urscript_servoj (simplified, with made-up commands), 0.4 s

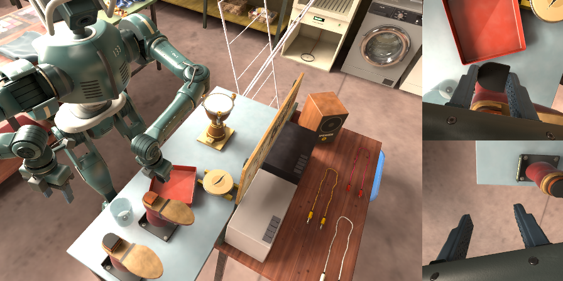R joints 124 80 -111 130 -81 98 -68, 328 -332 988, 3 -7 -100, 89 45 -1, 55. L joints 88 -3 -97 77 -90 97 0, 419 -50 872, -5 23 -97, 98 18 -1, 38. Torso joints 349. Base. Camera 885 -382 1697, -41 52 -75, 75 66 4
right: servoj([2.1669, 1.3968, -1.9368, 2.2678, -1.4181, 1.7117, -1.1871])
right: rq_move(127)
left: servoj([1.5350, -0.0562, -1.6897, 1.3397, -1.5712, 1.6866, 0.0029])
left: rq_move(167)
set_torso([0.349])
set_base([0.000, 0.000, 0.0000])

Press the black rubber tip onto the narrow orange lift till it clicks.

left: servoj([1.5538, -0.1884, -1.6712, 1.1416, -1.5617, 1.7067, -0.0431])
left: rq_move(196)
